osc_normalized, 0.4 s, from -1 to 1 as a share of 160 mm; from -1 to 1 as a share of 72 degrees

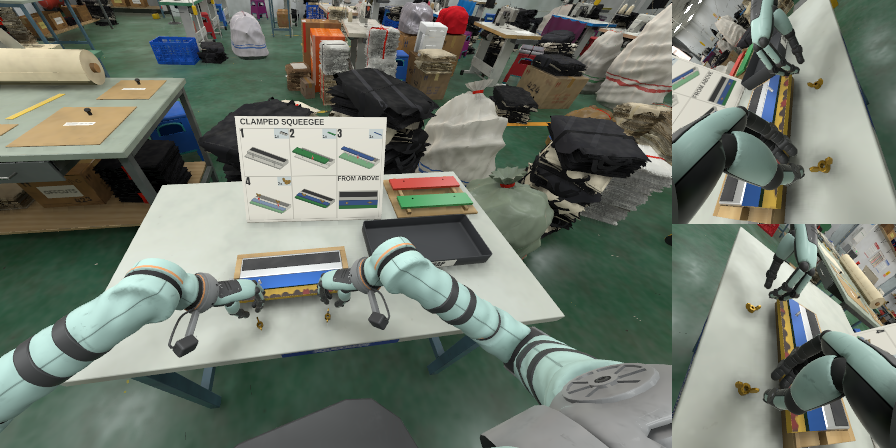R 361 -118 62, -3 6 -100, 67 74 2, 10, tips 13 27 105, 17 50 105, 3 49 105. L 393 49 61, -4 -4 -100, -35 93 -3, 10, tips 13 -28 105, 18 -50 105, 4 -50 106. Base. Camera 140 -28 564, 63 -25 -73, -32 -95 4

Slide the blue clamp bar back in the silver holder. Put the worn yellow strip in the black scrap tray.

[0.130, -0.145, 0.004, 0.070, 0.046, -0.342, 0.86, 0.000, 0.003, 0.000, 0.000, 0.000, 0.000, 0.000, 0.000, 0.000, 0.166, 0.088, 0.004, -0.054, 0.076, 0.343, 0.83, 0.000, -0.016, 0.006, 0.000, 0.008, -0.001, 0.000, 0.007, 0.000, 0.000, 0.000, 0.000]
